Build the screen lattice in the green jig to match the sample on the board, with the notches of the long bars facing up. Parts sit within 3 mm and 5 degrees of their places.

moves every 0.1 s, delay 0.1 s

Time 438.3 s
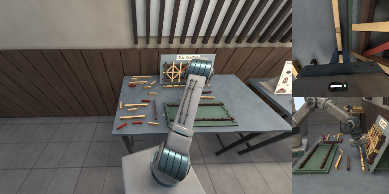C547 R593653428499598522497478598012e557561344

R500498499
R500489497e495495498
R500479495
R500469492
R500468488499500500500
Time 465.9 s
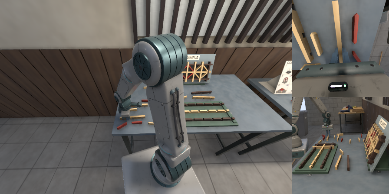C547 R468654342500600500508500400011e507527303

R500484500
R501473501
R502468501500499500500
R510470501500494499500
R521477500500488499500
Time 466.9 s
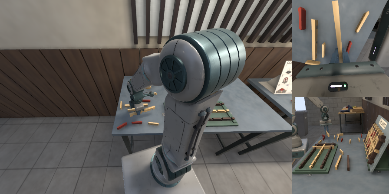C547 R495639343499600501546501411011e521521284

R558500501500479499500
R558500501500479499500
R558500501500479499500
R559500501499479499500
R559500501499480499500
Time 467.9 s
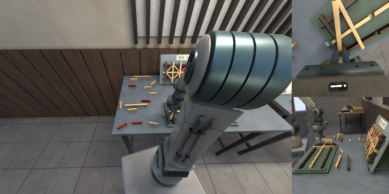C547 R550639344499600501592501460011e529521282

R558500501500479499500
R554501501500479499500
R547503502500479499500
R536504501500481499500
R524506501500486499500
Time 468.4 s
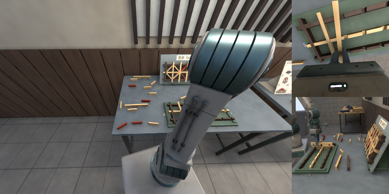C547 R575640345499600501600501494011e534523292

R512505500500491499500
R505504501
R502501501500498500500
hold
hold
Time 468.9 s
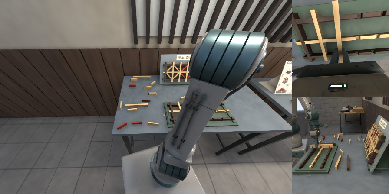C547 R578641345500600501600500503011e536524295

hold
R499506500
R499511500
R500514500
R500513500
R500511500
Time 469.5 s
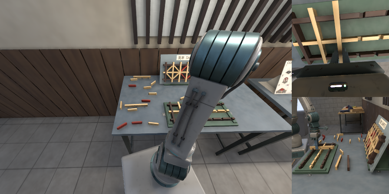C547 R578647345500600501600500503011e537525299

R500509500
R500505500
hold
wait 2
R500502500
R500505500
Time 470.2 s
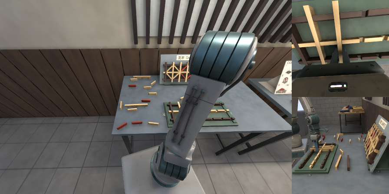C547 R578649345500600501600500503011e538526301

R500506500
R499504500500500500513
hold
hold
hold
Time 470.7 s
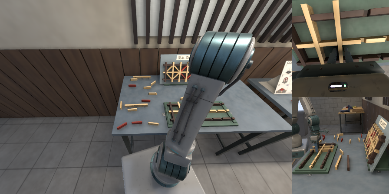C547 R578650345500600501600500503024e539526302

R501498500
R501490500
R499480500500501500500
R493472501500505500500
R486472503500509500500
R473481507500514500500
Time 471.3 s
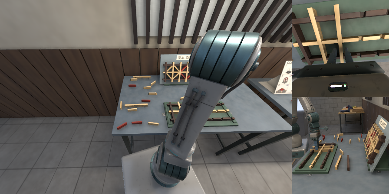C547 R575641346500600501600500497024e535523294

R461493510500518500500
R452499512499520500500
R449500512500520501500
R448500512500520501500
R448500512500521501500
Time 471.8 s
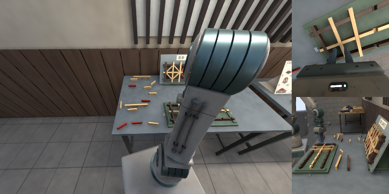C547 R553639351500600501594500465024e529522289

R447500513500520500500
R447500513500520500500
R448500512500520500500
R448501512500521501500
R448500513501520501500
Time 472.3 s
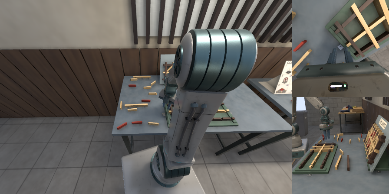C547 R529639356500600500578500438024e524522291

R448500513501520501500
R448500512500520500500
R448500513500520501500
R448500513500520501500
R448500512500520501500
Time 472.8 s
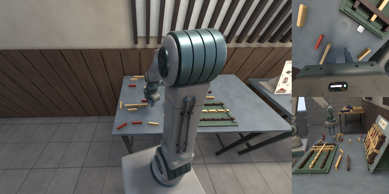C547 R503639362500600500552500415024e517524298

R448500512500521500500
R449501512500521500500
R454503511501520500500
R462505509501519501500
R474507506500516501500
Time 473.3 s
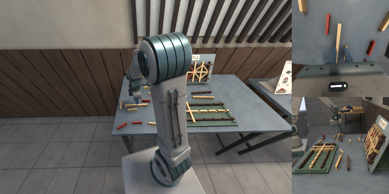C547 R479640368500600500520500402024e506528305

R484507504500512501500
R493505502500506500500
hold
R500500500
hold
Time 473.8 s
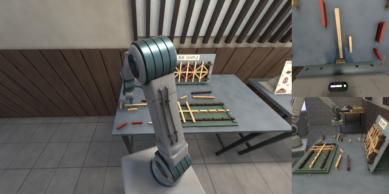C547 R472642369499600500506500400024e503530307

hold
R501510500
R501520500
R501526500e495507515
R500524500e496507514
R500519500
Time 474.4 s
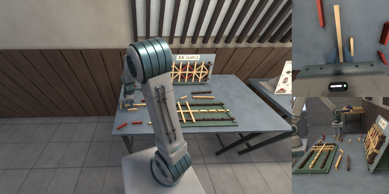C547 R473651369500600500506500400024e501533312

R500513500
R500506500
hold
R500500500
R500500500500501500476
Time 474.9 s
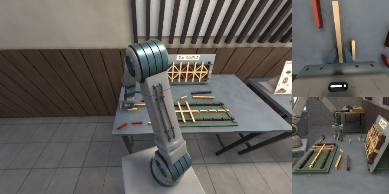C547 R473654369500600500506500400024e500534314

hold
R500500500500500500500
hold
R500498500
R500489501
R500478501
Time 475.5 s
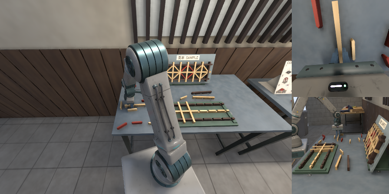C547 R473652369499600500505500400011e501533313

R502470500500499500500
R505468499500497500500
R516473497500492500500
R528481495500486500500
R543491492500483500500
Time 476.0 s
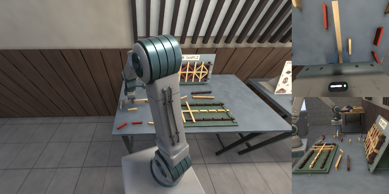C547 R478640368499600500516500401011e508528305

R552497490500481500500
R557500488500481499500
R558500488500481499500
R558500488500481499500
R558500488499481500500
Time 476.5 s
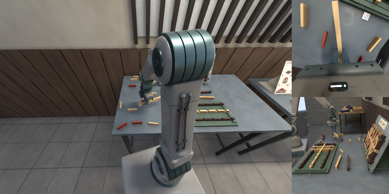C547 R509639363499600501550501413011e519524297

R558500487499480500500
R558500488500481499500
R557499488500481499500
R557499488500481499500
R558500488500480500500
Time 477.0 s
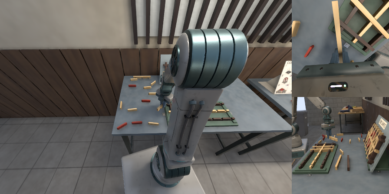C547 R534639357499600501573501432011e526522292

R558501488500480500500
R558500488500480499500
R557500488499481499500
R557500488499481499500
R558500489500481499500
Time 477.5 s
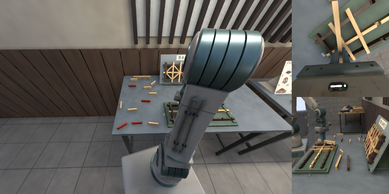C547 R563639351499600500591501460011e532523293

R558500489500480499500
R556500488500480500500
R550502489500480500500
R542503491500481500500
R528505494500485499500
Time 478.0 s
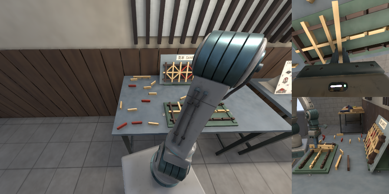C547 R589640346499600501600501492011e541525299

R517506497500490499500
R508505499500494499500
hold
R501500500500499500500
R500500500
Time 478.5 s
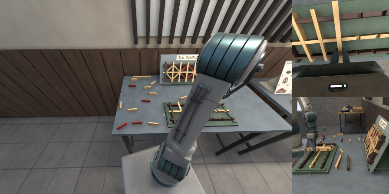C547 R594641345500600501600500503011e543527301

hold
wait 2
R500505500
R499510500
R499514500
R500513500
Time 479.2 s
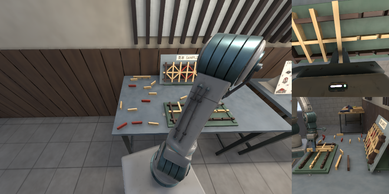C547 R594644345500600500600500503011e544527303

R500511500
R500509500
R500505500
R500502500
hold
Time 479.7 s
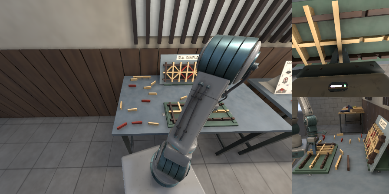C547 R594649346500600501600500503011e546529305

hold
R500502500
R500505500
R500506500
R500504500500500500513
R500502500
hold
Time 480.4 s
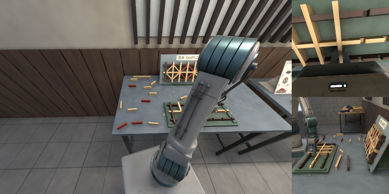C547 R594650346500600501600500503024e547529307

hold
R500498500
R500489500
R500479501500501500500
R501472503500505500500
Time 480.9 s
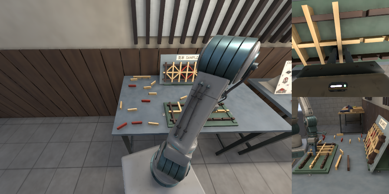C547 R594645346500600501600500502024e545528305

R503472508500509500500
R506481516500514500500
R507492523500518500500
R509500528500520500500
R509501529500520500500
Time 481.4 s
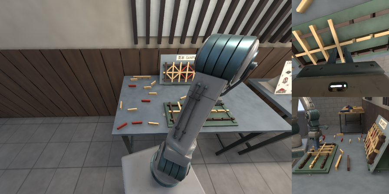C547 R597639354500600500598501478024e544529307

R510500530500519500500
R509500530500519500500
R509500530501519500500
R510500529501520500500
R510500530500520500500
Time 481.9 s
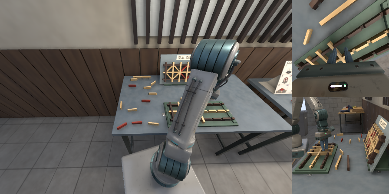C547 R602639370499600501583501444024e546535318

R509500530500520500500
R509500530500519500500
R510500529500519499500
R510500531500519500500
R509500530500520500500
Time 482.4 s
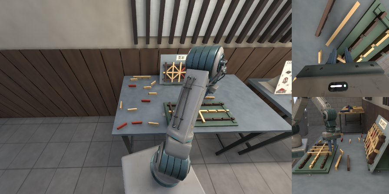C547 R607639386499600500559501419024e548543330

R510500529501520500500
R509500530501519499500
R509500531501519499500
R509500529500520500500
R508500526500520500500
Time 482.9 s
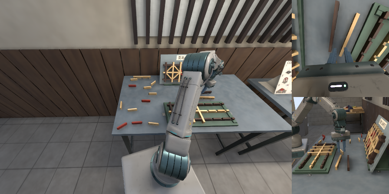C547 R611639400499600500528501404024e551554340

R507501521500519500500
R504503515501515500500
R503506509501511500500
R502505504500506500500
R501502502
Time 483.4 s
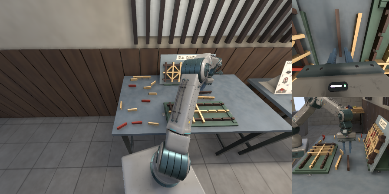C547 R613640406499600501509501400024e553561346

hold
hold
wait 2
R500510500
R500520500
R500527500
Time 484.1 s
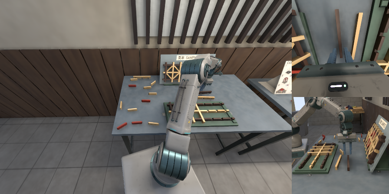C547 R613644406499600500509500400024e553562347

R500524500
R499519499
R499513500
hold
R500502500
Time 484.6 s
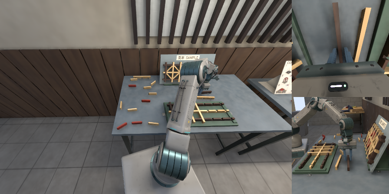C547 R613653406499600501509501400024e554565348

hold
R500500500500500500476
hold
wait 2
R500494500
R501484500
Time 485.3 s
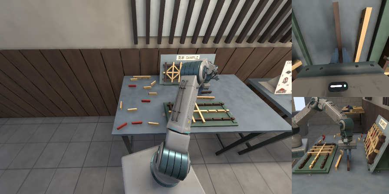C547 R613653406499600500509501400011e554565348

R502473498501498500500
R503467494500493500500
R506471487500488500500
R510481480500483500500
R513491474500481500500
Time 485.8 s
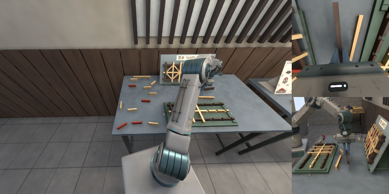C547 R615639402499600501523501403011e554558343

R514496471500481500500
R514499471499481500500
R514500471499480500500
R514500471500480500500
R514500470500481500500
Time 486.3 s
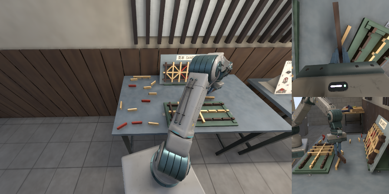C547 R621639389499600501552501414011e558551335

R514500470500481500500
R514500471500480500500
R514500471500480500500
R514499470500481500500
R514500470499481500500e507494487
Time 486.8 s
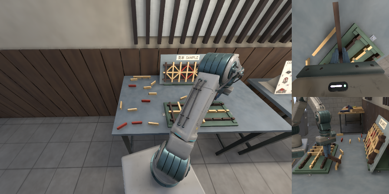C547 R629639374500600501577501437011e563546326

R514499471500481500500e507494487
R514500471500480500500
R515500471500480500500
R514500470500480500500
R514499471500481500500
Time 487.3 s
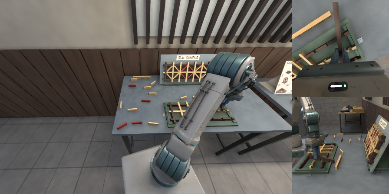C547 R636639359500600501594501466011e567543319

R512500473500481500500
R512500476500481500500
R509501483500483500500
R506502488500487499500
R502504494500492499500
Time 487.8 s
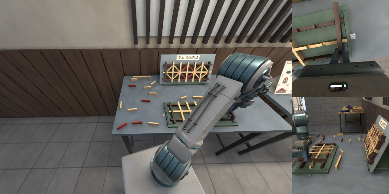C547 R642639348499600501600501497011e571542313

R501503497500496500500
R501501499500498500500
hold
hold
R499504500
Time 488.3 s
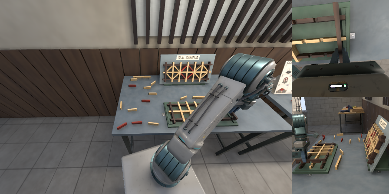C547 R642640347500600501600500503011e571542312

R500510500
R500514500
R500513500
R499511500
R500509500
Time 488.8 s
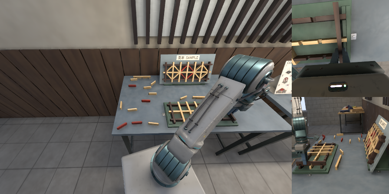C547 R642645347500600501600500503011e573544314

R500505500
R500502500
hold
hold
R500502500
R500504500
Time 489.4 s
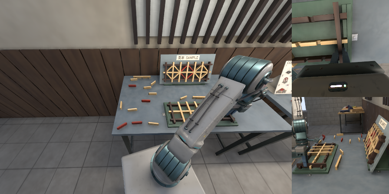C547 R642647347500600501600500503011e574544314

R500505500
R500504500500500500513
hold
R500501500
hold
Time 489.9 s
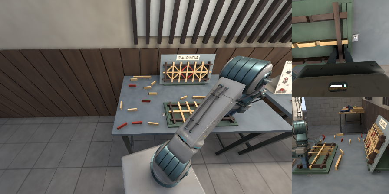C547 R642649347500600501600500503024e574545314

R500498500
R500490500
R500480501500499500500
R498474504500494500500
R496477508500487500500
R495486515500482500500
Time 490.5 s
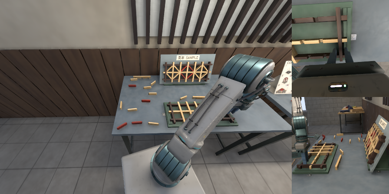C547 R641639349500600501599500515024e572542312

R494494520500480500500
R492500523499479501500
R492500524500479500500
R492500524500479500500
R492500523500479500500
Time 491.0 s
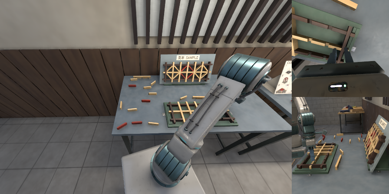C547 R638639360500600501587500549024e572543315

R491501524500479500500
R492500524500479500500
R492499524500479500500
R492500524500479500500
R491501524500480500500
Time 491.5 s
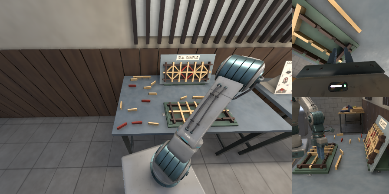C547 R634639371500600500567500574024e573546318

R491500524500480500500
R492499524500479500500
R492500524501479500500
R492500523501479500500
R492500523500479500500
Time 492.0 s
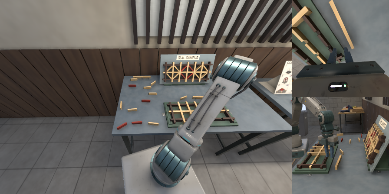C547 R629639383500600501536499593024e574550322

R493502521500479500500
R494506518500480500500
R495507512500483500500
R497507507500488500500
R498505503500494500500
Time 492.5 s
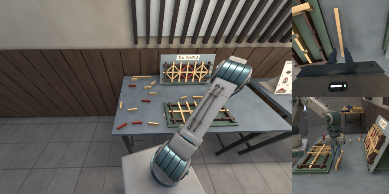C547 R627641391500600500506500600024e575554326

hold
R500501500
hold
hold
R500510500
R500520500
